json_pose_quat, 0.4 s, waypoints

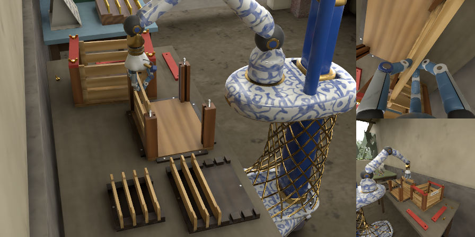R 571 -6 1000, -2 0 -100, 100 0 -2, 5, tips 0 -16 146, 6 4 145, -7 4 145. Base. Camera 817 1474 1953, -21 -78 -59, -97 26 0
{"arm": {"position": [0.571, -0.006, 1.000], "rotation": [0.007, -0.708, -0.707, 0.007], "gripper": 0.005, "thumb": [0.000, -0.016, 0.146], "index": [0.006, 0.004, 0.145], "middle": [-0.007, 0.004, 0.145]}, "base": [0.000, 0.000, 0.000]}

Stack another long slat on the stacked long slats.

{"arm": {"position": [0.573, -0.004, 0.997], "rotation": [0.013, -0.705, -0.709, 0.005], "gripper": 0.000, "thumb": [0.000, 0.004, 0.134], "index": [0.003, -0.009, 0.139], "middle": [-0.003, -0.009, 0.139]}}
